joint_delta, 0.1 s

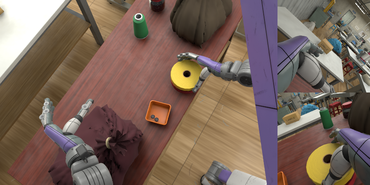R joints -10 43 -9 94 -127 -7 -131, 356 -309 60, 48 62 -62, 80 -60 2, 96, tips -2 -6 121, 21 130 107, 3 123 118, -18 120 113. L joints 35 26 -33 117 1 -40 113, 540 20 325, 46 -85 -25, -87 -49 8, 96, tips 15 12 123, 21 -106 124, 4 -106 125, -13 -107 122. Torso joints 458. Camera 214 64 941, 28 -25 -93, -84 -54 -11

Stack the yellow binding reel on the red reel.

R516502476473496481506500t497528503i500500501m501483505r501480506 L499500500500500500500500
